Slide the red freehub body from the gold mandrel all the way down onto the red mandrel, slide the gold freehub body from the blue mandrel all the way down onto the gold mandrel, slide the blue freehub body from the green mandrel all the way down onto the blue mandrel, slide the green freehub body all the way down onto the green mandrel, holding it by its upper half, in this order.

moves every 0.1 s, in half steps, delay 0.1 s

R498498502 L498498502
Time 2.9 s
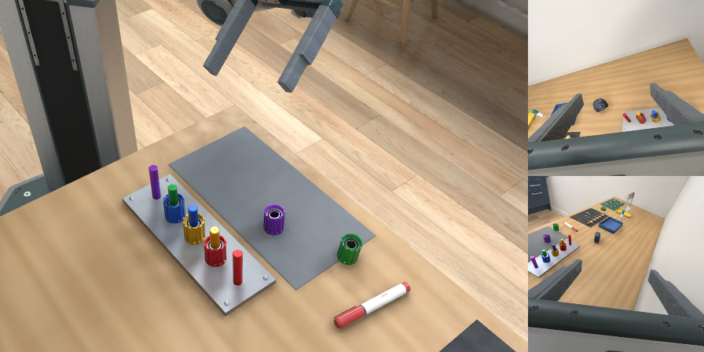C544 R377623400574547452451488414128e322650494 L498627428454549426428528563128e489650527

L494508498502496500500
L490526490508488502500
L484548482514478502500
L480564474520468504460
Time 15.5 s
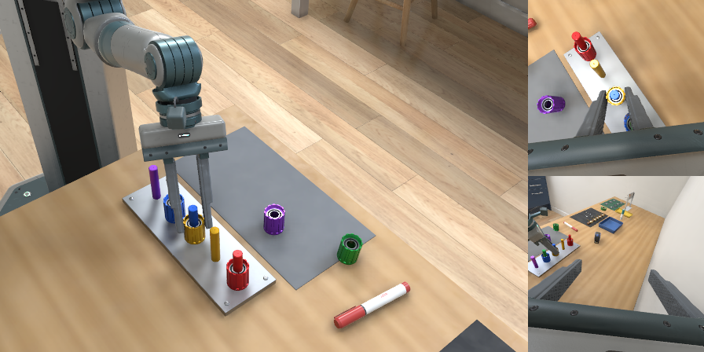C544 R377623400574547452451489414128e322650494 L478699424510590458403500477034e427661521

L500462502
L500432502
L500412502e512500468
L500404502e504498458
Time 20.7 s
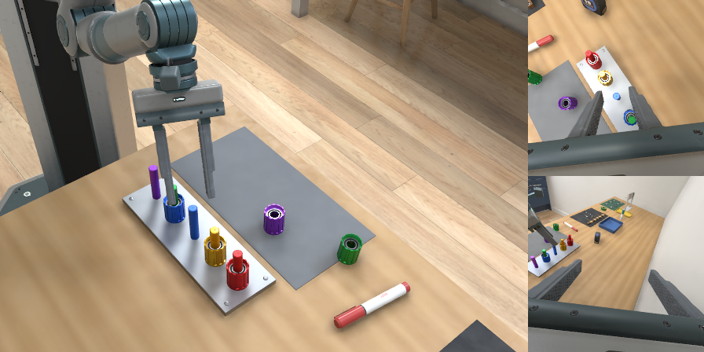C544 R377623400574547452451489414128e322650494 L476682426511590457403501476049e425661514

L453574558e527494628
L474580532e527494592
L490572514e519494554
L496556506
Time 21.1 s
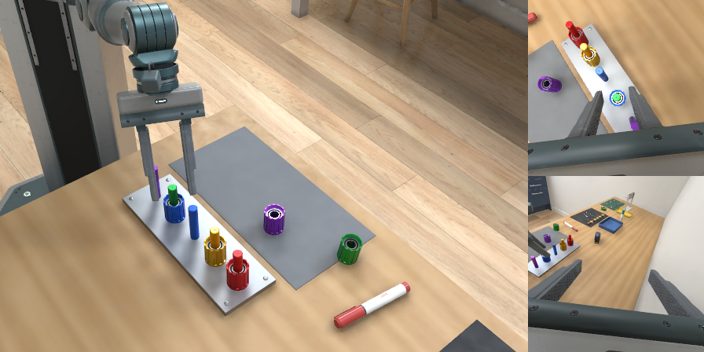C544 R377623400574547452451489414128e322650494 L469694435511590458403501477049e429660537

L498534504
hold
hold
L500500502500500500460
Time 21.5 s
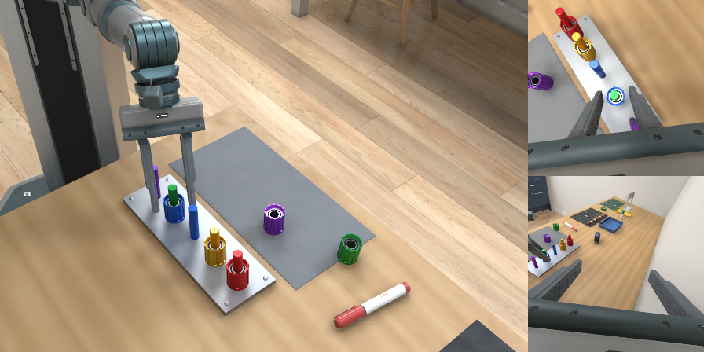C544 R377623400574547452451489414128e322650494 L469698435510590457403500477049e429660539

L500498502500500500460
L500498502500500500460
hold
hold
L500498502500500500463
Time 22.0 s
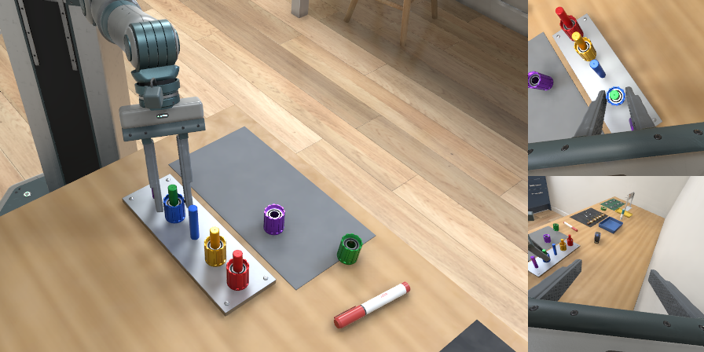C544 R377623400574547452451489414128e322650494 L469698435510590457403500477034e429660539

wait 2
L500482502
L500462502
L500432502e492504470
L500412502
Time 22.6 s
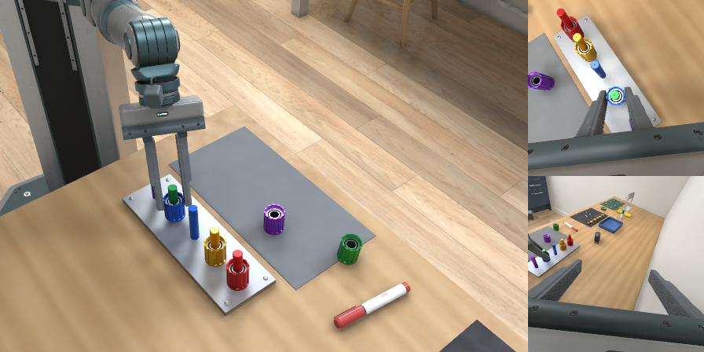C544 R377623400574547452451489414128e322650494 L469696435510590457403500477034e429660538

L500404502e491506448
L500408502e491506442
L502426498e489504442
L508444490e487504438
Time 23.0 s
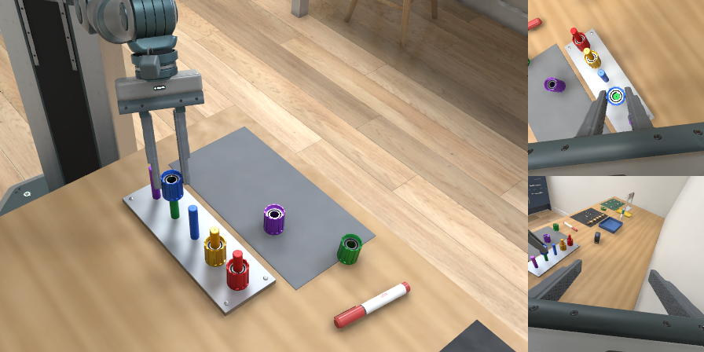C544 R377623400574547452451489414128e322650494 L469682435510590458403500477034e428661530

L522464470e493502424
L539478452e495502408
L547494442e495498406
L545506444e501498420
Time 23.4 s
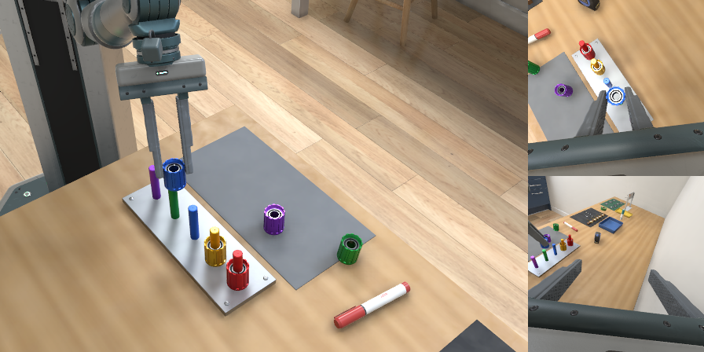C544 R377623400574547452451489414128e322650494 L471676432510590457403500477034e427661521

L532514462
L518518480
hold
L502506498
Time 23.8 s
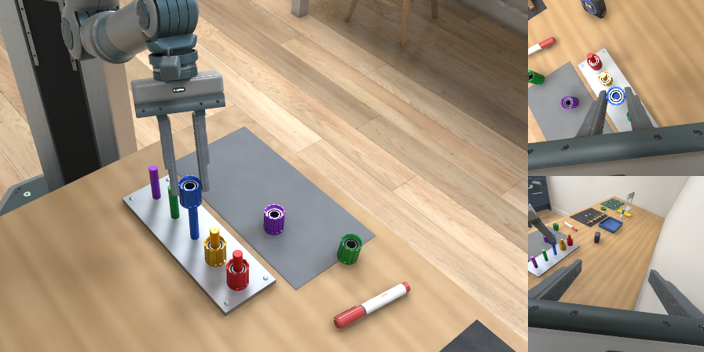C544 R377623400574547452451489414128e322650494 L478679424510590458403500477034e427661512

hold
hold
hold
hold
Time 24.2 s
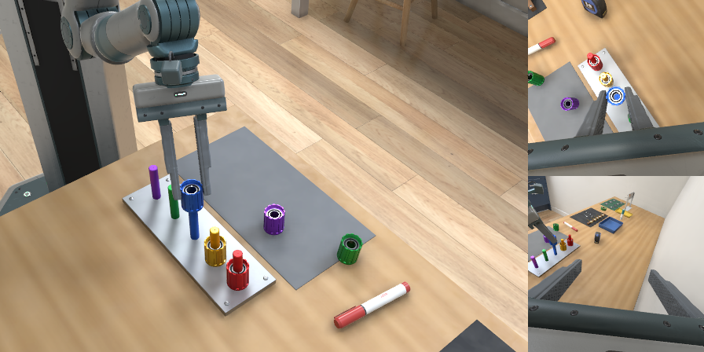C544 R377623400574547452451489414128e322650494 L478679424510590458403500477034e427661512

L498504504
L498510504
L498518504
L500520504
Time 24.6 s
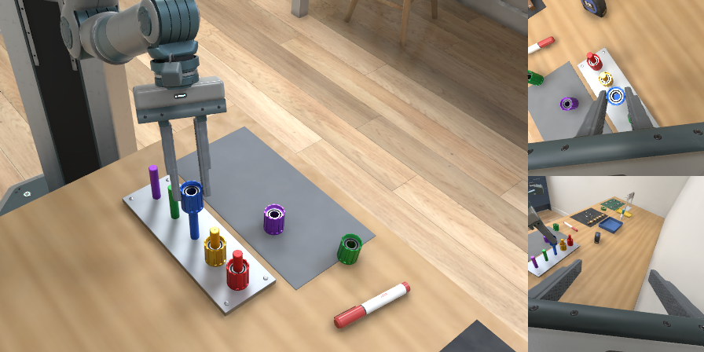C544 R377623400574547452451489414128e322650494 L478681424510590458403500477034e427661513

hold
L498508502
hold
hold
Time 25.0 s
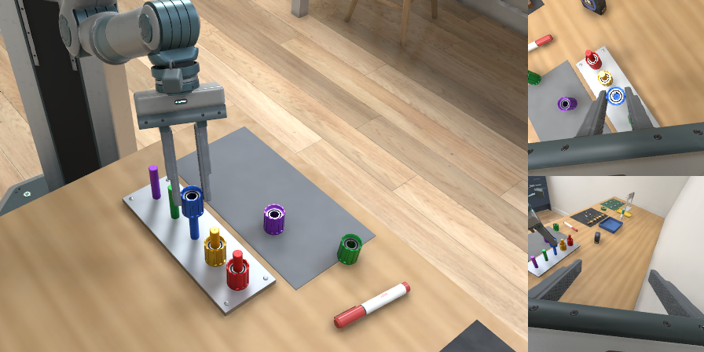C544 R377623400574547452451489414128e322650494 L478683424510590457403500477034e426661514

hold
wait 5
L498514502
L498534502
L498560502e492500528
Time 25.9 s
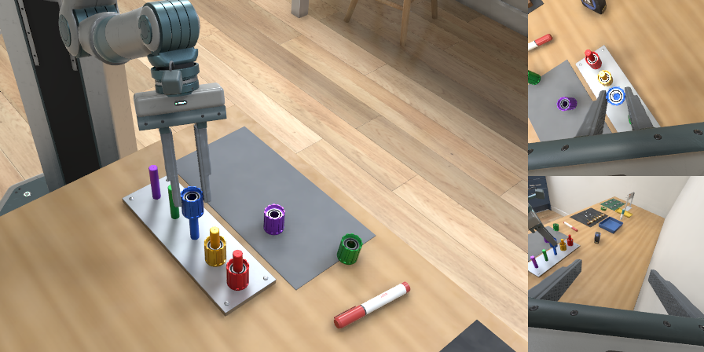C544 R377623400574547452451489414128e322650494 L478685424510590458403500477034e426661514

L498576502e504502542
L498572502e510502540
L498560502e508502532
L498538502
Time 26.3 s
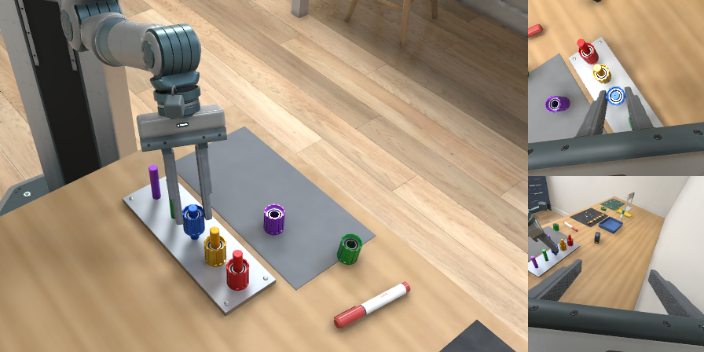C544 R377623400574547452451488414128e322650494 L478696424511590458403501477034e426661520

L498522502498500500515
hold
L498502502
hold
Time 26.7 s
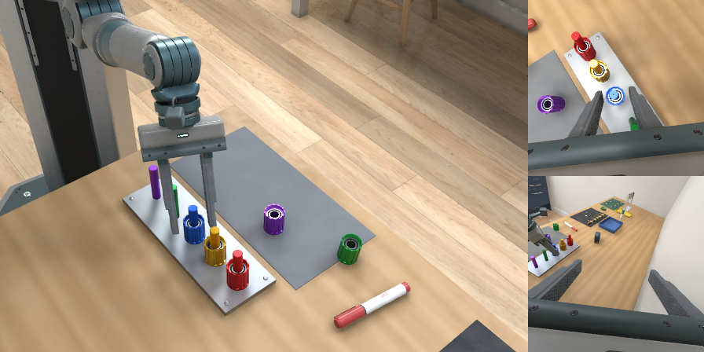C544 R377623400574547452451489414128e322650494 L478699424511590457403500477049e426661522

hold
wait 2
L500476502
L500450502
L506414500500498500500e516502462
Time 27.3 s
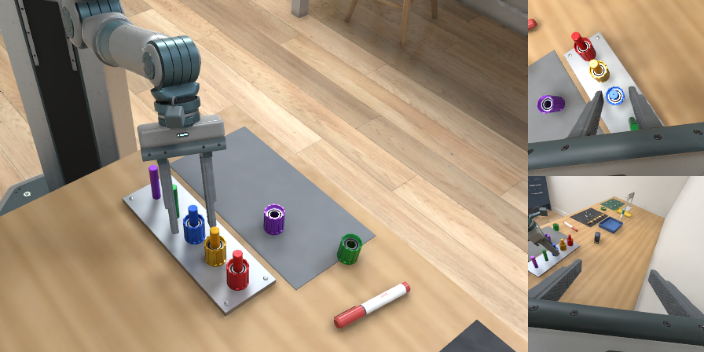C544 R377623400574547452451489414128e322650494 L478696424511590457403500477049e426661521

L518392498502496500500e511498432
L554398495502490502500e517496402
L594418489502486502517e515488374
L626452485504480502500e519482360
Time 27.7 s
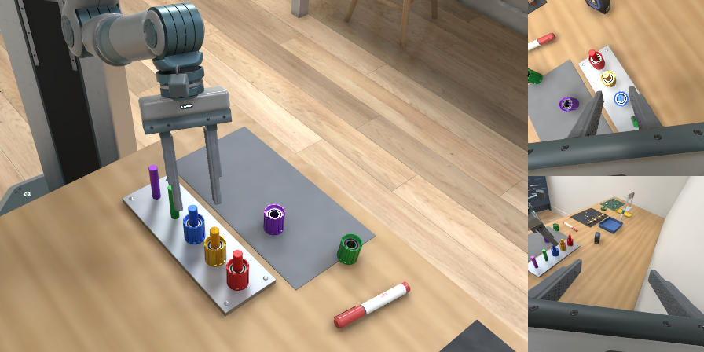C544 R377623400574547452451489414128e322650494 L484681423512590458404500473066e428661509

L642474481504478502500e527474360
L648490482504476500500e541472372
L650496482504476500500e561472391
L650498482504476500500e567468395
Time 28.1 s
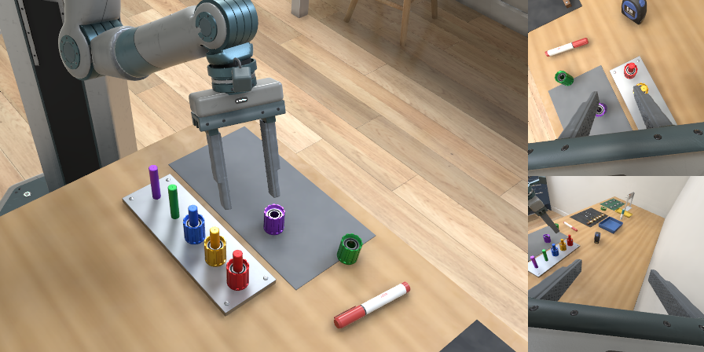C544 R377623400574547452451489414128e322650494 L506679420515591461408499462066e434657489

L652498482504476500500e579466407
L650506482504478500500e587468423
L644516484502480498500e593472447
L618538487502486498500e578482473
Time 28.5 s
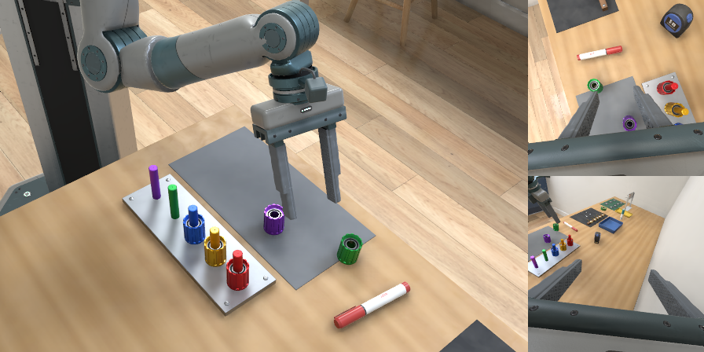C544 R377623400574547452451489414128e322650494 L527679417518592464412499452066e444653478

L588556491e554492495
L550562497e528500506
L524554500e510504512
L508536502500498498500
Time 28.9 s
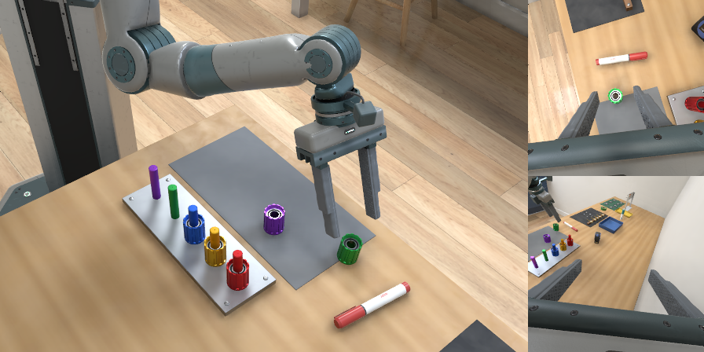C544 R377623400574547452451488414128e322650494 L541688416520592466414500448066e455651476

hold
L500506502
hold
hold
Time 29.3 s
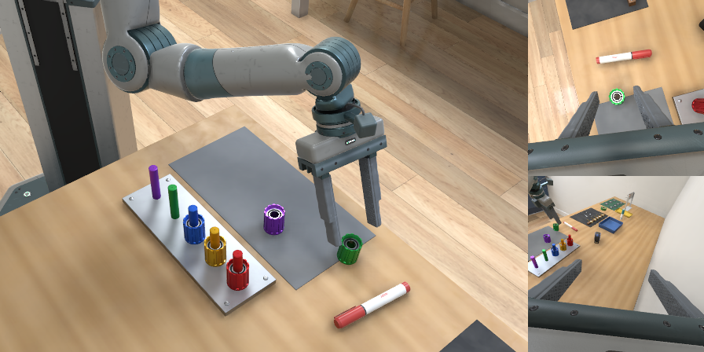C544 R377623400574547452451488414128e322650494 L541691416521592466415500448066e454651476

hold
L498510502
L498522502
L498538504
L498544502
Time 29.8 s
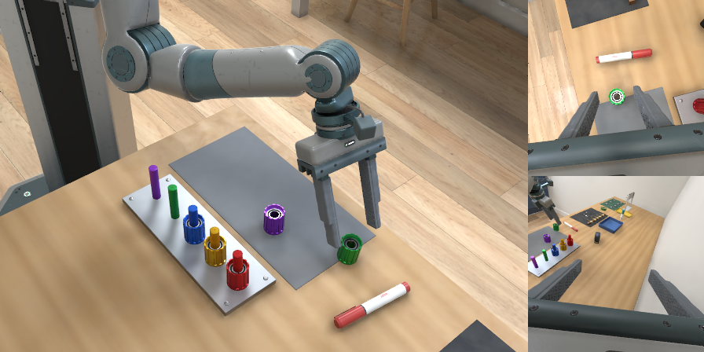C544 R377623400574547452451489414128e322650494 L541693416521592466415500448066e454652477

L498542502
L498532502
L500518502
hold
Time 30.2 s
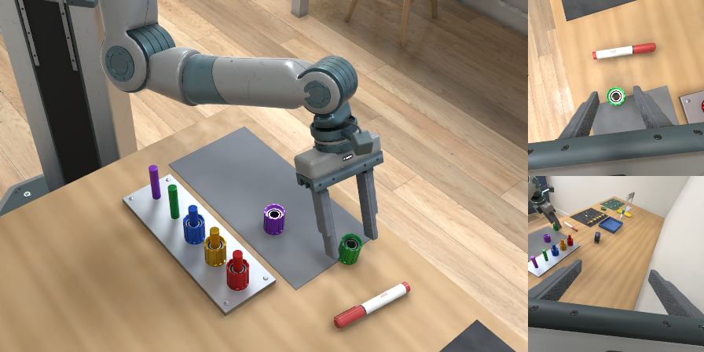C544 R377623400574547452451489414128e322650494 L541699416521592466415500448066e453652478

hold
L498498502500500500460
L498498502500500500460
L498498502500500500460
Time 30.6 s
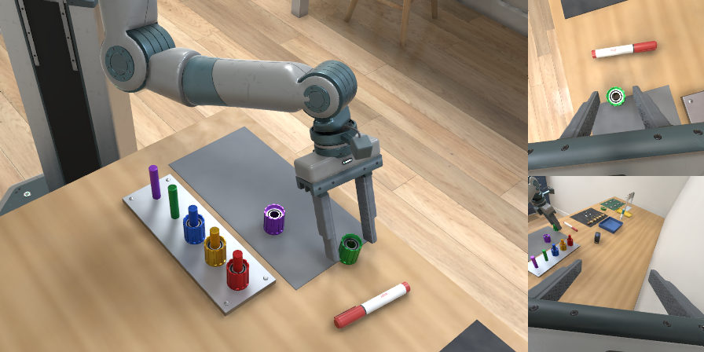C544 R377623400574547452451489414128e322650494 L541701416521592466415500448048e453652478

L498498502498500500490
L498498502498500500490
L498498502500500500490
hold
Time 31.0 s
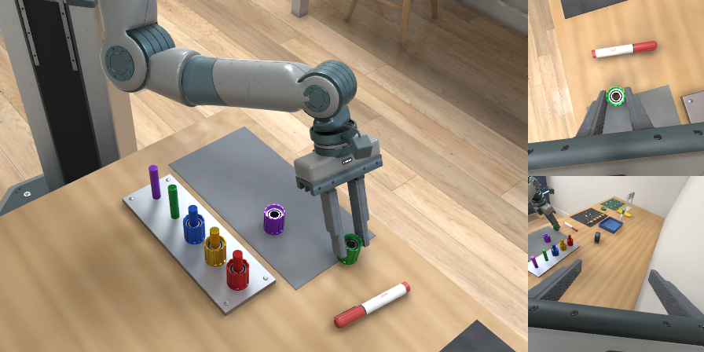C544 R377623400574547452451489414128e322650494 L541701416521592466415500448034e453652478

L498498502500500500500
hold
hold
hold
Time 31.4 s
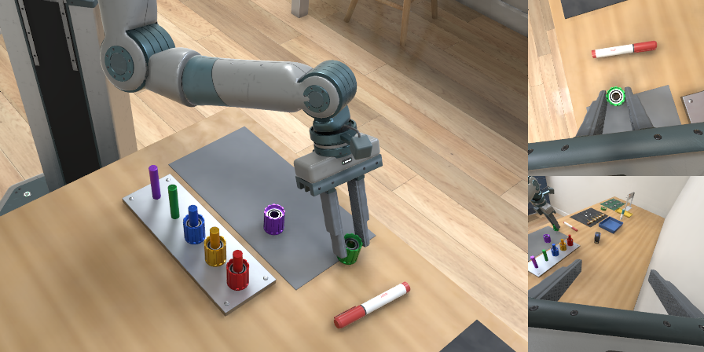C544 R377623400574547452451489414128e322650494 L541701416521592466415500448034e453652478

hold
L500498502e496494486
Le480484460
Le467470432
Le459458414
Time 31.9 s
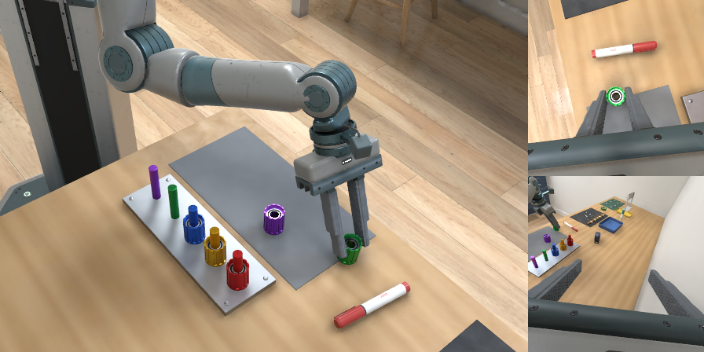C544 R377623400574547452451488414128e322650494 L541701416521592466415500448034e451651474

Le459450406
Le463444404
Le469438406
Le477432406
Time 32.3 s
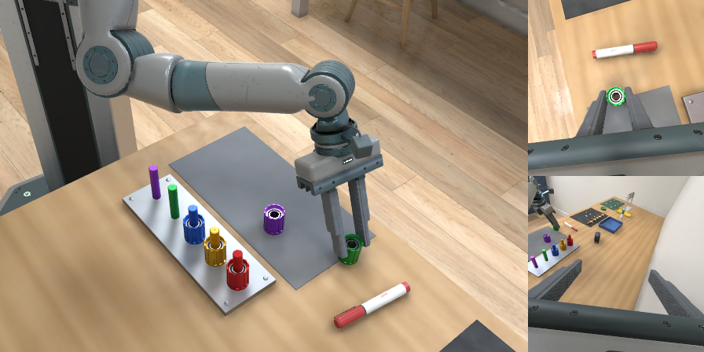C544 R377624400574547452451489414128e322650494 L542701416521591466415500448034e445643460

Le483426408
Le489422410
Le495418414
Le503414418
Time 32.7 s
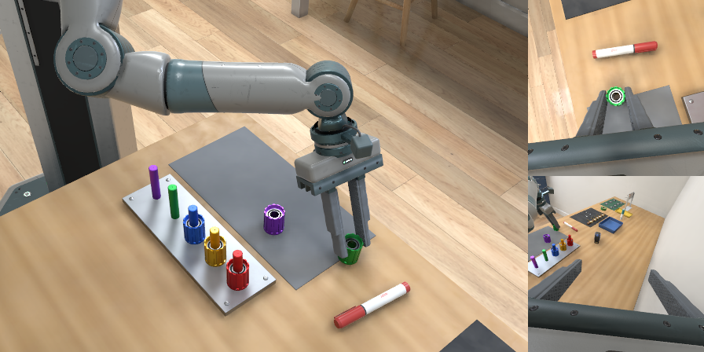C544 R377623400574547452451488414128e322650494 L542701416521591466415500448034e443631446

Le511412422
Le517408426
Le525406430
Le531402434
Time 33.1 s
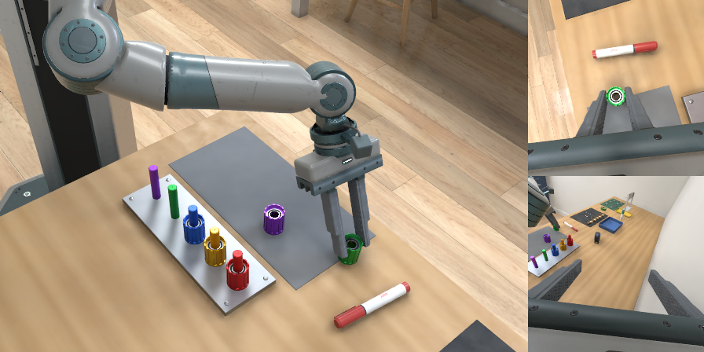C544 R377623400574547452451488414128e322650494 L542701416521592466415500448034e444621437

Le539402440
Le545400446
L496490502e540410456
L494470502e518432468
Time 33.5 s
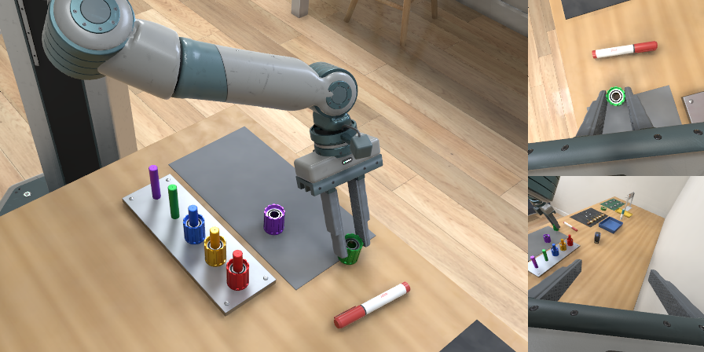C544 R377623400574547452451489414128e322650494 L541701416521592466415500448034e450606427

L486442504
L472406510500504500500
L450384515498508498500
L424382523496512498500
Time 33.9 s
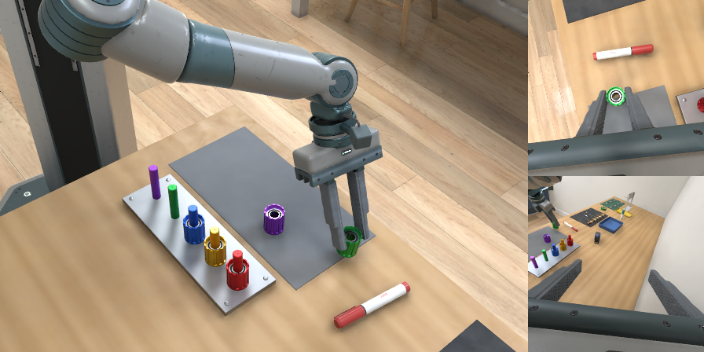C544 R377623400574547452451488414128e322651494 L540694416521592466415500448034e451596422

L398398529494516498500
L378428535494520498500
L362456539494522500500
L354478542494524500500
